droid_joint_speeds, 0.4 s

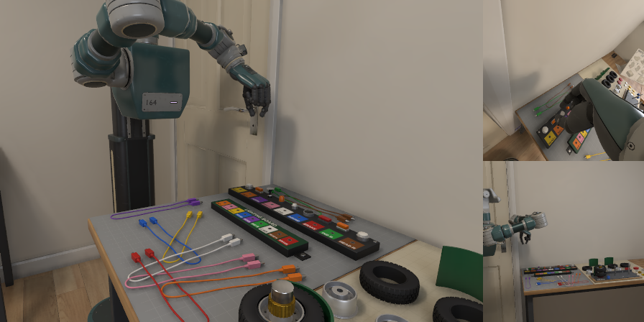R joints 105 7 -86 123 67 -83 104, 351 191 243, -6 17 -98, 95 32 0, 6, tips 15 31 124, 15 61 125, 6 44 74, -10 40 66, -21 39 59. Torso joints 640. Base. Camera 980 -445 293, -72 66 -21, 67 74 3

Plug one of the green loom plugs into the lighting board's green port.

[-0.43, 0.32, -0.23, -0.07, -0.31, 0.83, -0.67, 0.93, 0.000, 0.000, 0.000, 0.000, 0.000, 0.000, 0.000, 0.000, 0.000, 0.000, 0.000, 0.000, 0.000, 0.000, 0.000, -0.002, 0.000, 0.000, 0.000]
